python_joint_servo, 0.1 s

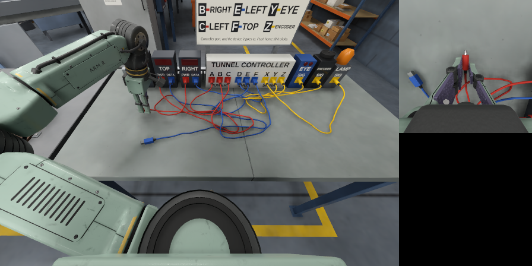R joints -78 109 81 104 -104 -97 -113, 666 215 43, 1 14 -99, 100 -8 0, 13. Torso joints 566. Base. Head 0 52. Camera 232 0 429, 62 0 -78, 0 -100 0
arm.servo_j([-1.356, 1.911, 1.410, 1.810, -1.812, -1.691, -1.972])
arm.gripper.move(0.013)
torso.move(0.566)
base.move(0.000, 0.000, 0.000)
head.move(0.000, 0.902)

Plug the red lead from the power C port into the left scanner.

arm.servo_j([-1.354, 1.949, 1.346, 1.751, -1.851, -1.737, -1.778])
arm.gripper.move(0.000)
torso.move(0.565)
